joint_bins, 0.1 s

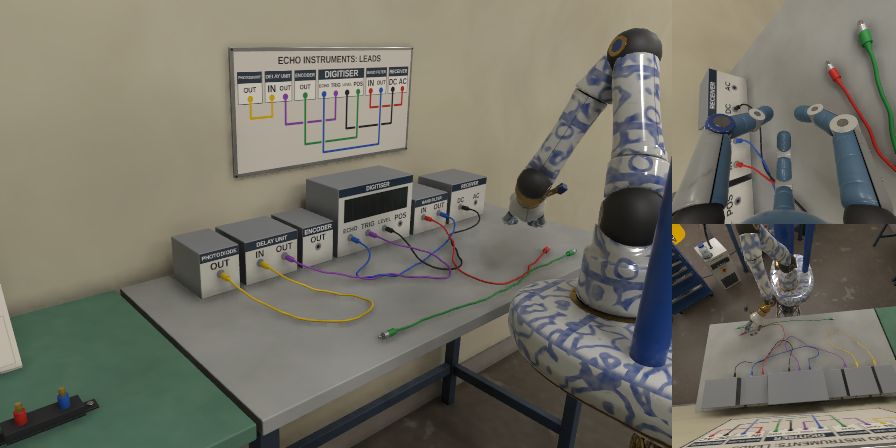R joints 60 31 40 140 46 -55 150, 444 -289 971, 46 -68 -58, -33 47 -82, 29, tips 0 -23 147, 19 11 147, -20 11 147. Torso joints 568. Base. Camera -330 1025 1435, 72 -61 -33, -64 -77 2

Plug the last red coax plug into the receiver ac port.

128 134 124 127 132 121 133 53 128 128 128 128 128 128 128 128 128 128 128 128 128
